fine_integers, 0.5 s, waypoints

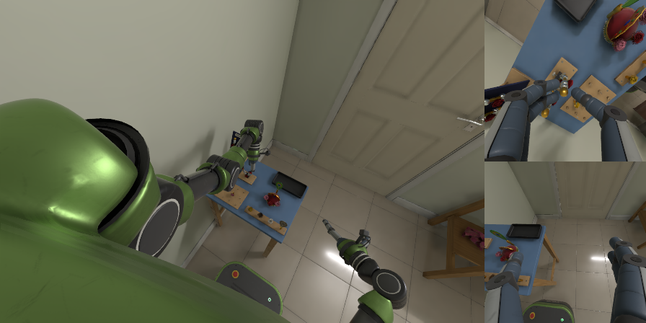R 465 -189 275, 76 11 -64, 14 -99 0, 126, tips 0 -75 146, 12 74 147, -12 74 147. L 594 294 158, 2 2 -100, -85 -53 -3, 17, tips 0 18 145, 12 -17 146, -12 -17 146. Base. Head 32 56. Camera 94 39 1024, 47 30 -83, 54 -84 0
46542,-18895,27515,-27869,-2021,-12988,12610,0,-7486,14559,1151,7367,14673,-1152,7366,14673,59378,29446,15837,-27256,15152,-157,1731,0,1775,14519,1152,-1679,14609,-1151,-1654,14634,0,0,0,5671,9717

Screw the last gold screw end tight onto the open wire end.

46526,-18908,27520,-27861,-2020,-13003,12610,0,-7483,14560,1151,7360,14675,-1151,7361,14675,59499,29216,15545,-28994,3197,-238,1766,0,1763,14520,1151,-1648,14622,-1151,-1661,14643,-3,7,2,5658,9716
